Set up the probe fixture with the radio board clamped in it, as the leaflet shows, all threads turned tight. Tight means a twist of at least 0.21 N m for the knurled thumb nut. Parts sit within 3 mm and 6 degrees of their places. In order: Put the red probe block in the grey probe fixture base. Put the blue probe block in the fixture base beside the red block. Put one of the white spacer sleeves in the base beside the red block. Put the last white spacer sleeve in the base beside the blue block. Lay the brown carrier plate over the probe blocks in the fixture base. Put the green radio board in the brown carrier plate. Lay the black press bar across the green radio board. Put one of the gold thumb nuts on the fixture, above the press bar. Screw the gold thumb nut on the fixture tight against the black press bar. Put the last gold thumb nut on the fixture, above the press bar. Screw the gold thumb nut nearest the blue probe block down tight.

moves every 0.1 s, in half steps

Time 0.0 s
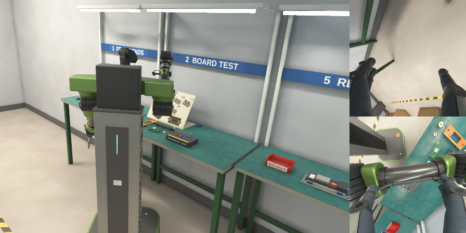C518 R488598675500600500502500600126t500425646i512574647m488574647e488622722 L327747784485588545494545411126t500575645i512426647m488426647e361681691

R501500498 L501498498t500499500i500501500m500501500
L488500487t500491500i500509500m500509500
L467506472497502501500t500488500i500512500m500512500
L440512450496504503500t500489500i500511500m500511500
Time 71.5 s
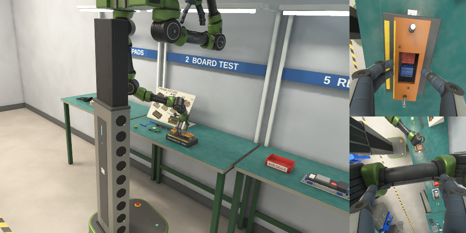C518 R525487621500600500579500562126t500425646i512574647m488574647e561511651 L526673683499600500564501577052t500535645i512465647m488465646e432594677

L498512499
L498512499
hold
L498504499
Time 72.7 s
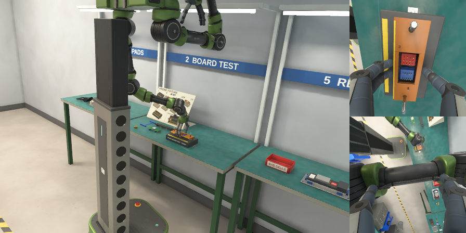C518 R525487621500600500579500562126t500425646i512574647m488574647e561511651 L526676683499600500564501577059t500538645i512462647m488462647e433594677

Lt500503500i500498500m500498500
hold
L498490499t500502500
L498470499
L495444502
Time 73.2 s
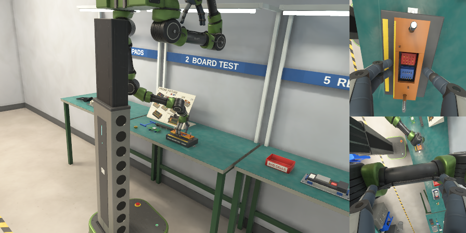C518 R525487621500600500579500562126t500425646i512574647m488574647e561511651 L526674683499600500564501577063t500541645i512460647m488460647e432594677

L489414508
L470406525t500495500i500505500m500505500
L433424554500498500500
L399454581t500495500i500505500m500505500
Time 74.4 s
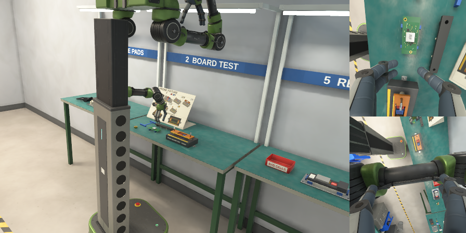C518 R524487621500600500579500562126t500425646i512574647m488574647e561511651 L482667720500600499561501580040t500529645i512472646m488472646e398591665

L427548557
L448536541502498501500t500501500i500499500m500499500
L470520523
hold
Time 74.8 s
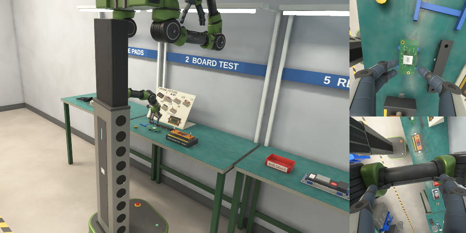C518 R524487621500600500579500562126t500425646i512574647m488574647e561511651 L472674728500600499560500580044t500531645i512470647m488470646e400590659

hold
hold
hold
L498512499
L499526497
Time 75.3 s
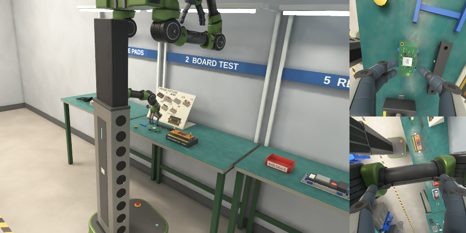C518 R524487621500600500579500562126t500425646i512574647m488574647e561511651 L472674728500600500559500580044t500531645i512470647m488470646e401590659

L499540497
L501544498
L499540497
L499532497
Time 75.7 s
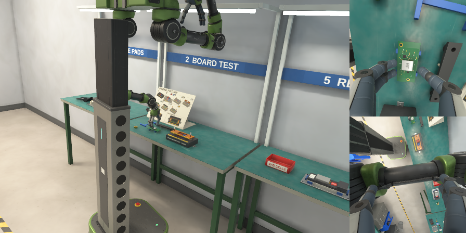C518 R524487621500600500579500562126t500425646i512574647m488574647e561511651 L472681728500600500559500580044t500531645i512470647m488470646e402591661

L498522499
L498514499
hold
hold
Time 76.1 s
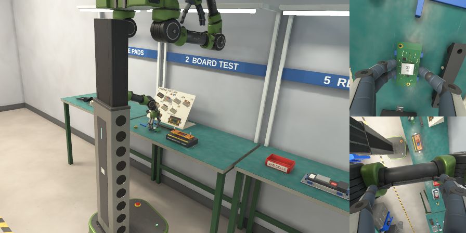C518 R524487621500600500579500562126t500425646i512574647m488574647e561511651 L472684728500600500559500580044t500531645i512470647m488470646e403591662

hold
Lt500496500i500504500m500504500
Lt500488500i500512500m500512500
Lt500497500i500502500m500502500
Lt500496499i500504499m500504499
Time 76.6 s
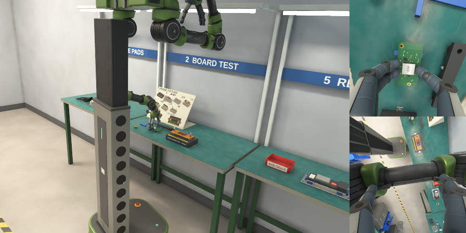C518 R524487621500600500579500562126t500425646i512574647m488574647e561511651 L472684728500600500559500580032t500525646i512476647m488476647e403591662

Lt500493497i500506498m500506498
Lt500490497i500508498m500508498
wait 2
L501476498t500491498
L506450496
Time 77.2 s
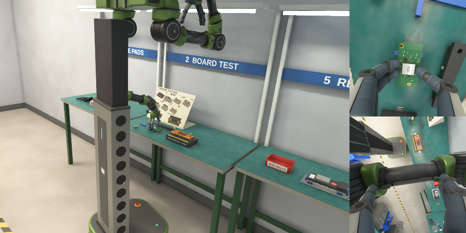C518 R524487621500600500579500562126t500425646i512574647m488574647e561511651 L472684728500600500559500580032t500525645i512476646m488476646e403591662

L525418490
L547398481
L578390470500502500500
L604396458
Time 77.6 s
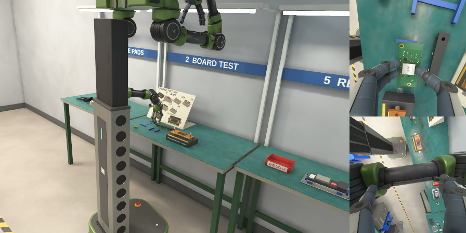C518 R524487621500600500579500562126t500425646i512574647m488574647e561511651 L479669726500600500560500580032t500525645i512476646m488476646e400591663

L622422445
L630448433498502499500
L630474415498504499500
L625488397
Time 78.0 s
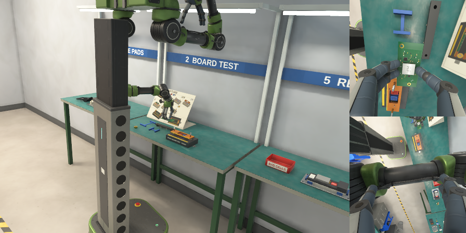C518 R524487621500600500579500562126t500425646i512574647m488574647e561511651 L500658716500600500561500579032t500525645i512476646m488476646e408593673

L616494379500504500500
L603498370498504499500
L584502372498504499500
L566510386498504499500
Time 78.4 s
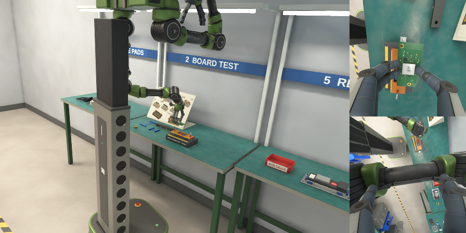C518 R524487621500600500579500562126t500425646i512574647m488574647e561511651 L519658695500600500563500578032t500525645i512476646m488476646e422594678

L546528413
L528544445
L513556470
L504554488
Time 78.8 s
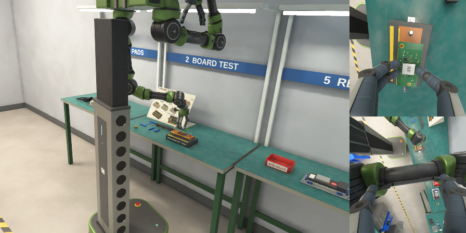C518 R525487621500600500579500562126t500425646i512574647m488574647e561511651 L525664683499600500563500577032t500525645i512476646m488476646e429594677

L500538496
hold
hold
hold
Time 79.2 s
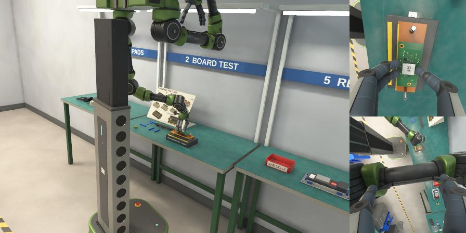C518 R524487621500600500579500562126t500425646i512574647m488574647e561511651 L526669683500600500564500577032t500525645i512476646m488476646e430594677

hold
hold
L497498501
L496498503
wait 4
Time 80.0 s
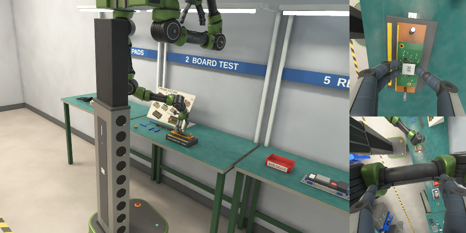C518 R524487621500600500579500562126t500425646i512574647m488574647e561511651 L525669683500600500564500577032t500525645i512476646m488476646e430594677

L497500496
L497502496502500501500
L497508496
L498510499
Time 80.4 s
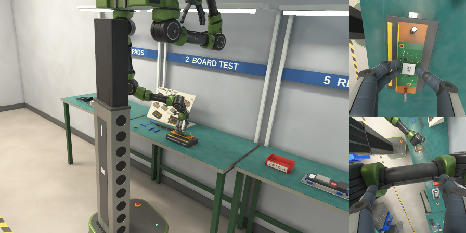C518 R524487621500600500579500562126t500425646i512574647m488574647e561511651 L525670683499600500563500577032t500525645i512476646m488476646e430594677

L498512499
L498512499
L498512499
L498508499
